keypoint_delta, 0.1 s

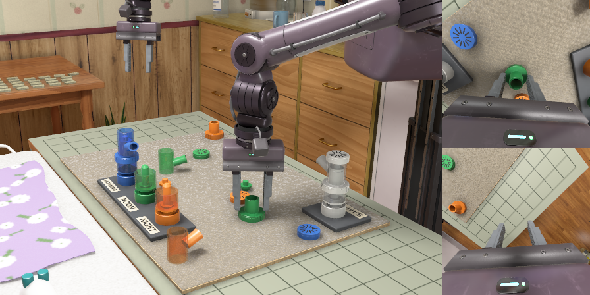R -220 339 1527, -3 98 -17, -98 0 19, 46. L 62 476 981, 0 100 0, -100 0 1, 43. Base. Camera 1371, 0 35 94, 100 -1 0

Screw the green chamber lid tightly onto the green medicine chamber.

R500500500 L501500500503499500494500500 B500500500
